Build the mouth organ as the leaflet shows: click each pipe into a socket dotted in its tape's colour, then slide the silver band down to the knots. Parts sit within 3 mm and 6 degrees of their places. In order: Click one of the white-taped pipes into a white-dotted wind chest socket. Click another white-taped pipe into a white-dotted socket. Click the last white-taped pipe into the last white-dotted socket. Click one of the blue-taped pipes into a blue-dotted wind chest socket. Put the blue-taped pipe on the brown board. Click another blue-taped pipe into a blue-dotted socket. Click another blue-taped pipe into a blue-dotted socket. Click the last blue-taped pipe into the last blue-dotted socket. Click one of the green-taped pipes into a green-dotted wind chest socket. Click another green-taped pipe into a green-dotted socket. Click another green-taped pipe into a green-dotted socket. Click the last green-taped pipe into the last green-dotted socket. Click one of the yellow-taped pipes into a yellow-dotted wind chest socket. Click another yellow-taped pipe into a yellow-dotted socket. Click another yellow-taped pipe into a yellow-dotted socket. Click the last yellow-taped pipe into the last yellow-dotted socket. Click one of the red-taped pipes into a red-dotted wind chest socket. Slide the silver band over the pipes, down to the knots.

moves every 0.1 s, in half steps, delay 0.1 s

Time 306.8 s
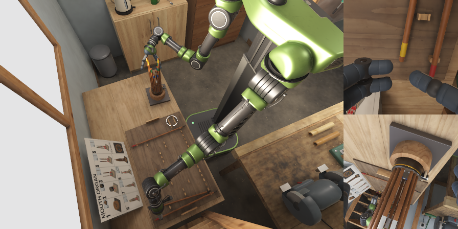C564 R463744465501573432582539543126t500425646i512574647m488574647e548728466 L482773240499600493532493405018t500518630i512483630m488483631e546707312

L508502498
hold
hold
hold
hold
L503516501
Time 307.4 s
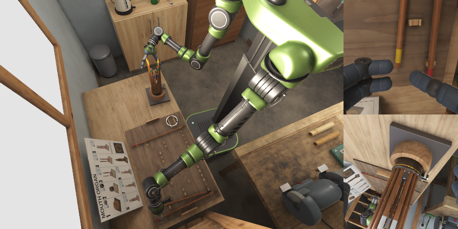C564 R463744465501573432582539543126t500425646i512574647m488574647e548728466 L483774240503600491528491404018t500518630i512483630m488483631e546707312

L502536499501500502500
L500550500
L500552500
L500536500
hold
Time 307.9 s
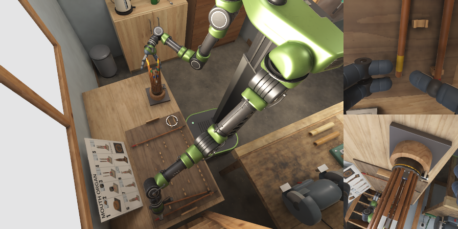C564 R463744465501573432582539543126t500425646i512574647m488574647e548728466 L482782240502600492528492404018t500518630i512483630m488483631e544704310

L503506501
hold
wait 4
L503500501
L503504501
L503506501
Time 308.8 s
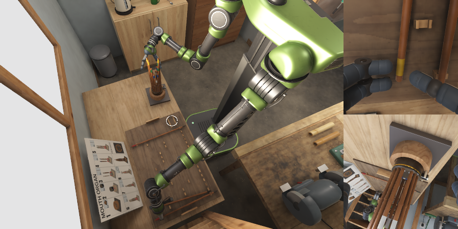C564 R463744465501573432582539543126t500425646i512574647m488574647e548728466 L483783240502600492528491404018t500518630i512483630m488483631e544704310

L503506501
L503506501
L501506502
L501508502
L501508502
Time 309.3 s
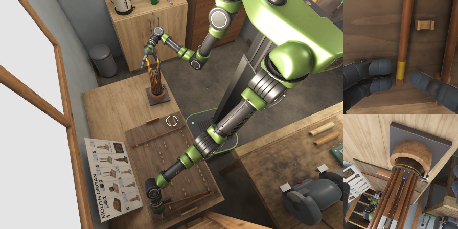C564 R463744465501573432582539543126t500425646i512574647m488574647e548728466 L483785240502600492528491404018t500518630i512483630m488483631e543703309

L503508501
L502506499
L503508501
L503498501m500499500
hold
